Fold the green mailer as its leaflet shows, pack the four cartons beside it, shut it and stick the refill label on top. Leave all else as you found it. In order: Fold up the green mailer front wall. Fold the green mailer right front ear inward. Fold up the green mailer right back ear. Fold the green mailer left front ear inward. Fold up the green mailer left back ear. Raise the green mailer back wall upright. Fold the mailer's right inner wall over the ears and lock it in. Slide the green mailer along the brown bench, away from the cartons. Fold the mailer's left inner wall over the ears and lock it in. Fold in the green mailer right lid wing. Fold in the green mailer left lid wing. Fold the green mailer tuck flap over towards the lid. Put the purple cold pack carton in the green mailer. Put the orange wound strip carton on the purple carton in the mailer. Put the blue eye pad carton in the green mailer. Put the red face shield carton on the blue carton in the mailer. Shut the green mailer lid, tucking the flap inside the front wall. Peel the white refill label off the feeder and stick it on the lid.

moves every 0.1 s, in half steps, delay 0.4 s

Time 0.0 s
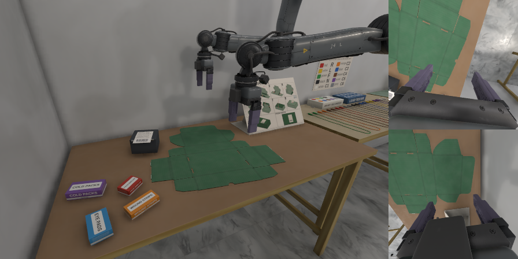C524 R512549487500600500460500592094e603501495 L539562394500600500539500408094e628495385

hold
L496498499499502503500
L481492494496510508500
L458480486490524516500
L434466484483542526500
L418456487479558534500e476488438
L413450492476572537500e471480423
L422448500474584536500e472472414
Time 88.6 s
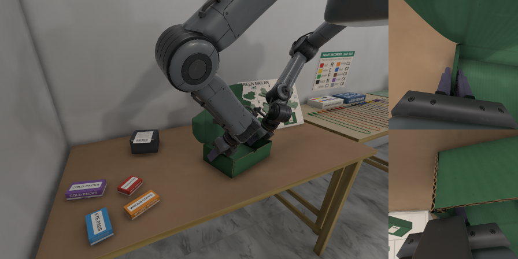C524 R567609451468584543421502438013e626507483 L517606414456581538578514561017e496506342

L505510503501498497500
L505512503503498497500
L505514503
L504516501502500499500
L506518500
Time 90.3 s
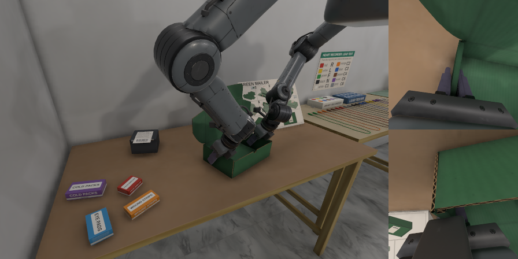C524 R567609451468584543421502438013e626507482 L517609414462584538577506563016e497506339

hold
hold
R504512501509500503517 L510534491505504509490
hold
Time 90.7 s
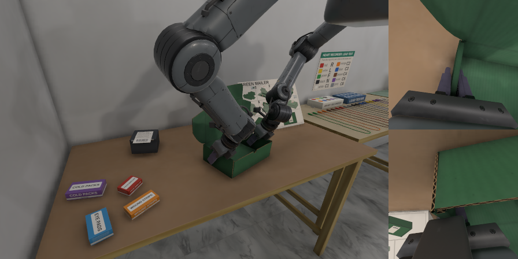C524 R567609451468584543421502438013e626507482 L517609414462584538577506563016e497506339

hold
hold
hold
hold
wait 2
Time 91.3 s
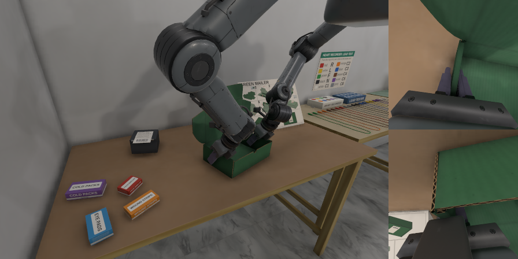C524 R567609451468584543421502438013e626507482 L517609414462584538577506563016e497506339

hold
R506516500 L508532491
R509518501 L504528492
R509520501 L504524494
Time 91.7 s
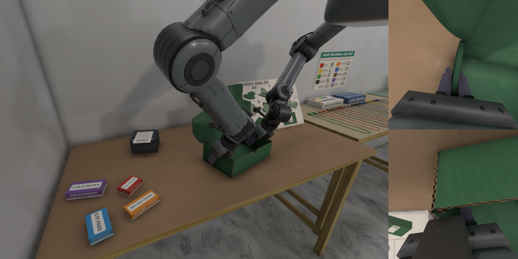C524 R567609451468584544422503438030e626507482 L517609414463584539577504564015e496506338

L504524494503504510500
R509494501504500505500
R505456503496500506500
R498422501489500506500
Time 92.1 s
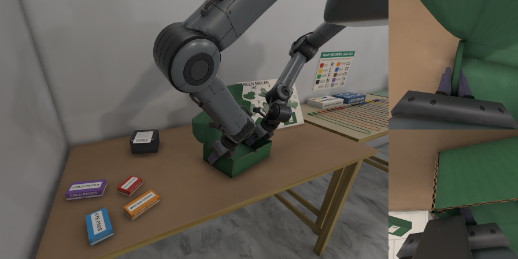C524 R567609451468584543422503438030e626507482 L517609414462584539577506563015e497506339

R494408500485500505500
R496432501487500504500
R501470502
hold
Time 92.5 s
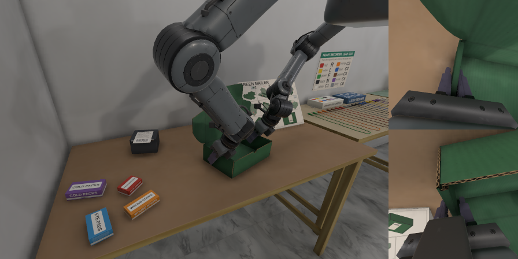C524 R567603451467586539422499438030e629506485 L517609414463585538577506563015e496506338

hold
hold
hold
hold
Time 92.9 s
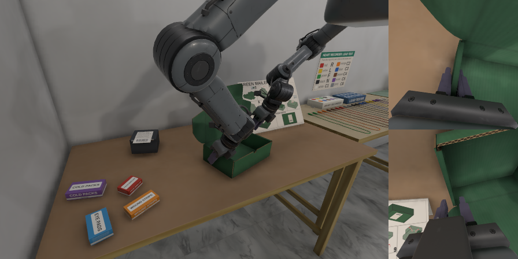C524 R566591452466588533422493438030e638504491 L517609414463585538578505563015e496506338

R506502498
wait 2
R506502500496506499470
R517498507474530504500
R526494517453554511500e587508508
R533492523444564514500e597500508
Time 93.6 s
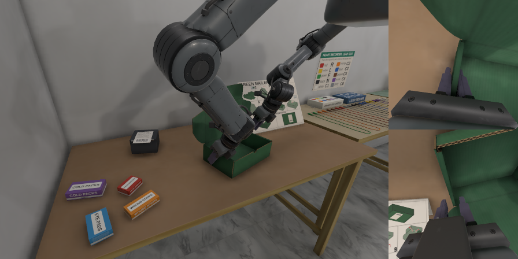C524 R567591452465588533422493438030e638504491 L517609414463585538578505563015e496506338

R531490519442568515500e597496507
R531492519442568515500
R528490520442566515500
R526490521442566515500
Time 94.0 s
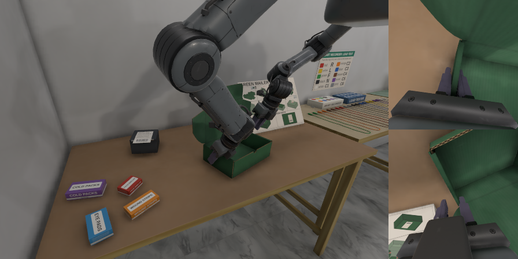C524 R570591453468592524411480459030e648506491 L517609414463585538578505563015e496505338

R522492522442566515500
R516492524444564514500
R505490530447558513500
R487488544456534506500
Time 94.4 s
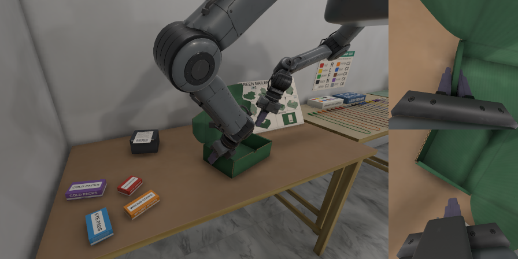C524 R576588458464593499409465521000e669504492 L517609414463585539578505563015e496505338

R465486562464508499500e462490525
R444482573470498497500e428492532
R436484561472498498500e416500525
R437492514483498499500
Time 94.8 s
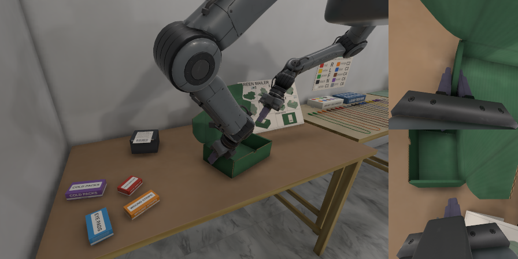C524 R578586464449584481436478573000e684502489 L517609414463585539578505563015e496505338

R452500467
R493504446499500498500
R533504445500500500500
R542504440503500503500
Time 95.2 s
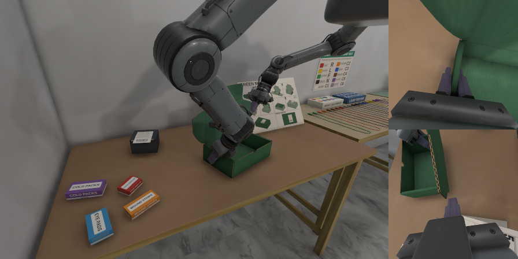C524 R567583478449577463439497579000e671500494 L517609414463585539578505563015e496505338

R524502431508500506500
R494502424520498517500
R467500424529498526500
R454500443529500526500
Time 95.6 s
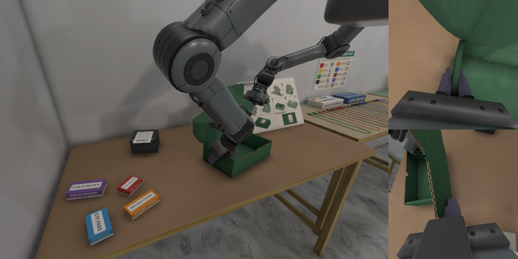C524 R564583469449577461438500579000e669503493 L517609414463585539578505563015e496506338

R448498469526500523500
R454498488523498518500
R460498500517500513500
R465500509514500512500
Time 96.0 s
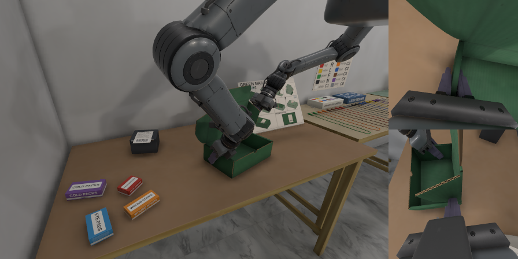C524 R564583455441576472439481577000e676508487 L517609414464585539578505562015e496505338

R468500512514500512500
R480500511
R491500505503500503500
R497498503
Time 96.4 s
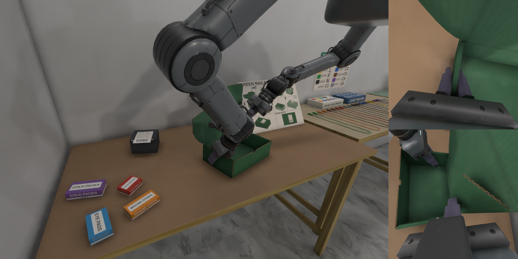C524 R554583452431571484443461572000e673513483 L517609414463585538577505563015e496505338

hold
R502498499499502498540
R518498484498504488540e497496505
R534500468499506477540e497496503
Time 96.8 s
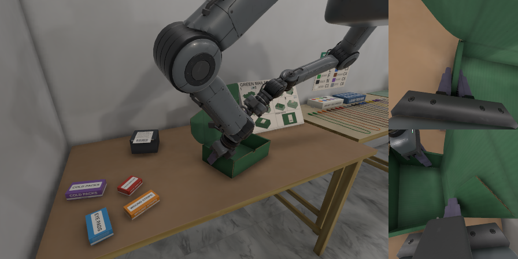C524 R550583453427568489445453569000e671514481 L517609414462585538576505565015e496506338

R543502452498508473540e496504495
R545506439495508472540
R542512434495508470540
R532522437495506470528
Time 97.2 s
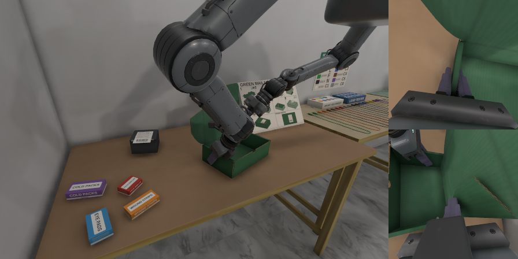C524 R551583452430571489445456570000e671514482 L517609414462585538576505564015e497506338

R518546452493504466500
R501572470491504461500
R488584483489504459500
R488588489490502461500
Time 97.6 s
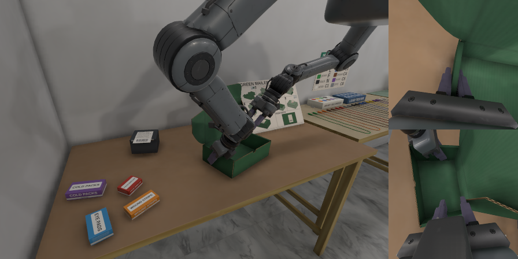C524 R560584440445583491441470575042e669516479 L517609414463585538577505564015e496505338

R494582496495502477500
R499570498499500490500
R506548498
R504524499
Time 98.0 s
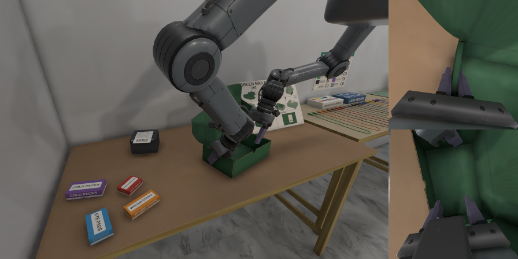C524 R560598432469594487438491578056e653523471 L517609414463585538577505563015e497505338

R511518501
R515520501
R517520501
L505524496
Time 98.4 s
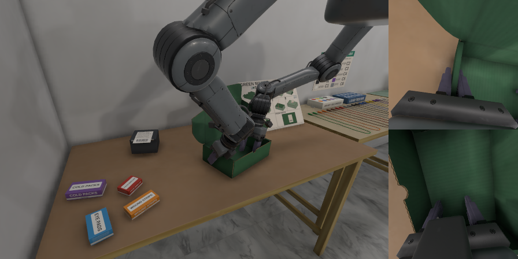C524 R558613431480597484438500578056e643525465 L517609414463585538577505563015e496505338

hold
hold
L505524496504504511515
hold
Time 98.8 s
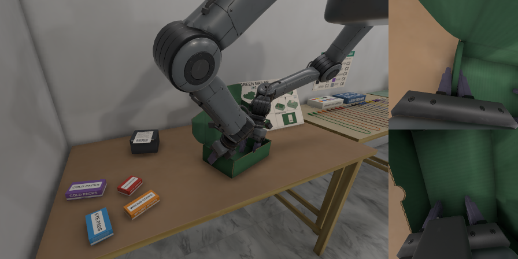C524 R558614431479596484438500578056e644525465 L517609414463585539577505563015e497505338

hold
hold
hold
hold
L505526496
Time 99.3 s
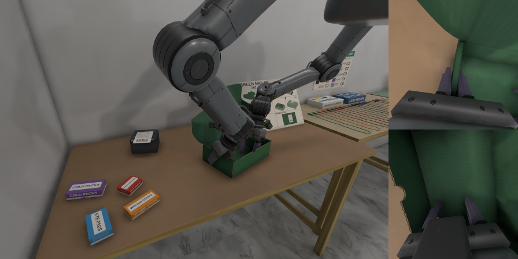C524 R558614431479596484438500578056e644525465 L517609414463585538577506563015e497506338

R515520499 L502530493
hold
L501530491
L504508492507502502500
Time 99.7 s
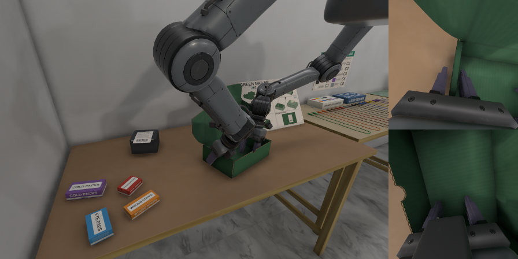C524 R558614431479596484438500578056e644525465 L517610414462585537578508562030e497506339

L506468494508502491500
L508434498508500487500
L504422507506500486500
L506438504504500486500
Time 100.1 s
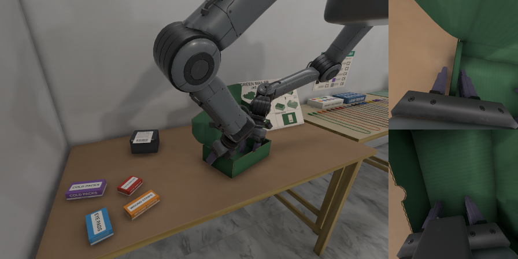C524 R558614431479596484438500578056e644525465 L517609414463585537578507562030e497506339

L504456501501500489500
L504476501500500494500
L503492501
L504500499
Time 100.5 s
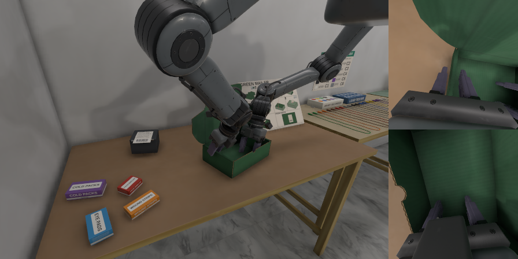C524 R558614431479596484438500578055e644525465 L518596413472587540579497562030e492497332

hold
hold
hold
hold
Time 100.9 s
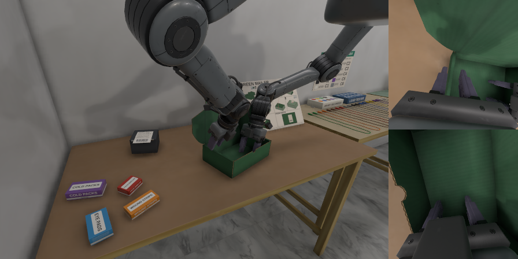C524 R558614431479596484438500578055e644525465 L518591414476588540578493562030e490493329

L503504497
hold
L503502497
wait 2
R513518500 L493498492501476477470
R511518501 L482494483500450456500
L473490475499438446500e487464479
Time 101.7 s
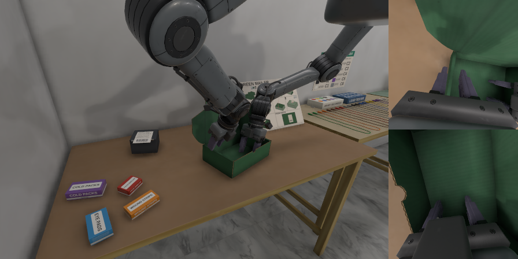C524 R558614431479596484438500578055e644525465 L518592413476588540578493562030e490493328

L475490474500434441500e486460482
L473490475499432439500
L473490475499430439500
L474490479499432439500
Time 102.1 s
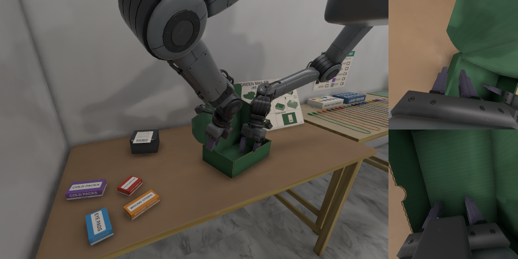C524 R558614431479597484438500578055e644525465 L516591411486592536558478578029e489490326

L474490485499432439500
L474492490499434439500
L473492496498438442500
L466490517495458453500
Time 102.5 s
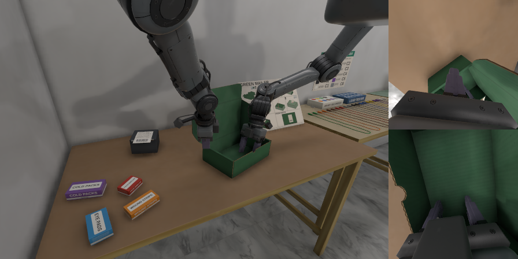C524 R558614431480597484438500578055e643525465 L510588406510593536497464593000e487482320

L453486544493484465500
L446484568492498469500
L448484580490502470500
L485490572493502479500
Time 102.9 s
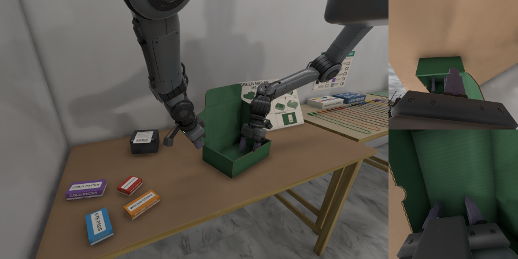C524 R558614431480597484438500578055e643525465 L503586404531584544441480579000e488478316

L534498554
L557506507
L548502468
L549502449501500502500
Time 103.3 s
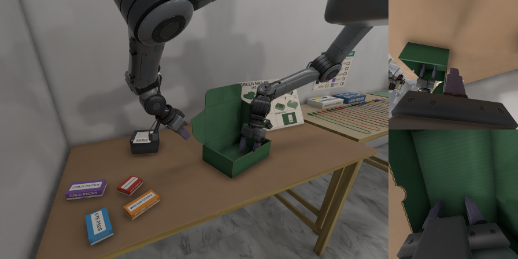C524 R558614431480597484438500578055e643525465 L492582420548577541436499577000e485486332

L562502457506500504500e506480448
L574504480516502512500
R509518501 L577502504528502522500
L567502525531500526500
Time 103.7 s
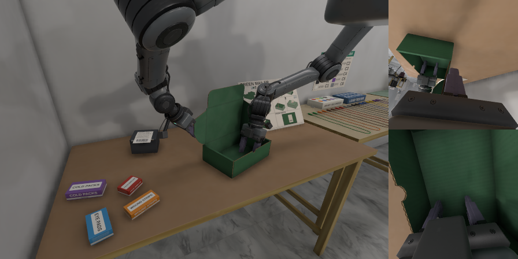C524 R558614431480597484438500578055e643525465 L502583419549577541437500577000e486488333

L548500539530500522500
R509518501500502500500 L530498547525502517500
L518500543519502513500
L505500541516500512500
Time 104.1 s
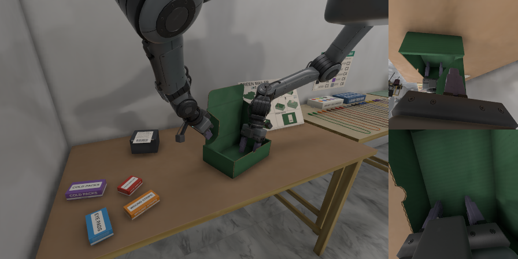C524 R559614431480597484437500578056e643525465 L516583417539576552438481576000e488485322

L497500537516500512500
L496500527511500507500
L501500515505500503500
hold
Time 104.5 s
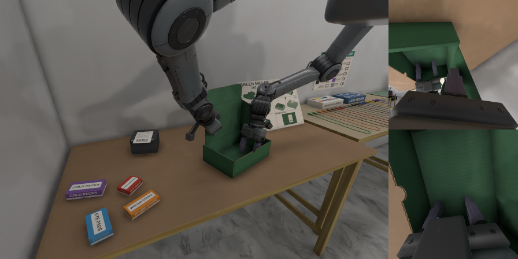C524 R559614431479596484438500578056e644525465 L520583426530571564442461571000e491489321

hold
L517496480488496502540
L532490456476492504540
L548474447473492502540
